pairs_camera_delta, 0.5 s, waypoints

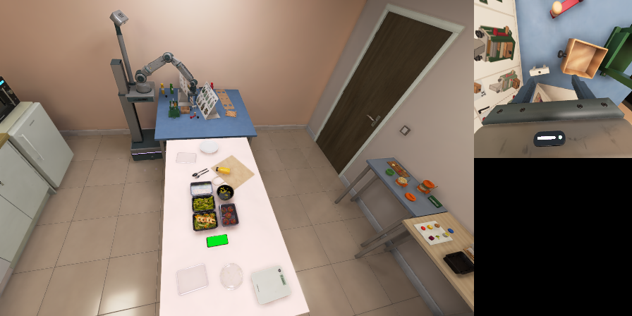R -540 -691 2379, -24 70 68, -79 26 -55, 75. Base. Camera 1430, 13 -68 -72

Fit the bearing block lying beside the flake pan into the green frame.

position x=+15 y=+24 z=+58 rotation rx=+2.0 ry=+1.6 rz=-6.9 grip=+3 | base forward=+0 left=+0 turn_left=+0.0
